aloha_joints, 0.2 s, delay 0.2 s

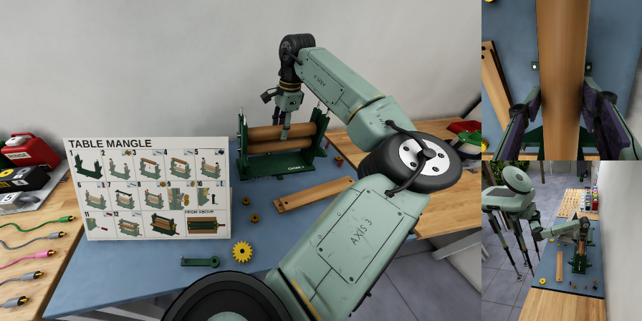R joints 69 108 -77 79 -74 106 -76, 721 -251 180, 0 0 -100, 100 1 0, 49. Torso joints 600. Base. Camera 238 -15 515, 72 -13 -68, -18 -98 0
[1.208, 1.889, -1.337, 1.387, -1.290, 1.844, -1.322, 0.41, 0.600, 0.000, 0.000, 0.000]

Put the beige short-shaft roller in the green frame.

[1.217, 1.875, -1.345, 1.407, -1.297, 1.829, -1.317, 0.33, 0.600, 0.000, 0.000, 0.000]
